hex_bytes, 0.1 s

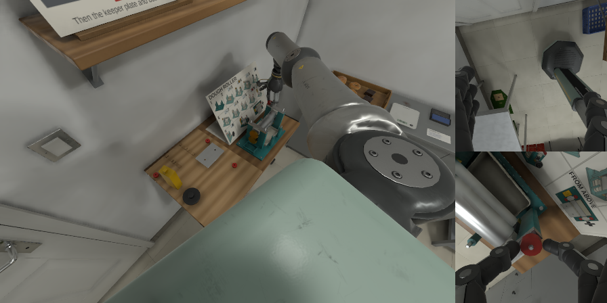R 234 593 723, 0 100 0, -23 0 97, 27, tips 0 -23 144, 23 100 131, 0 22 146, -23 105 127. L -521 190 -151, 2 100 1, 81 -2 59, 126, tips 0 76 145, 23 -74 147, 0 -74 147, -23 -74 147. Base. Head -36 56. Camera 768, 0 83 55, 100 0 0

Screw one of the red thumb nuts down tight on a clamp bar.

7FD7FC7FB8018007E3AB7800800800800800800800800800800800800800800800800800800000800800800800800800800800800800800800800800800800800
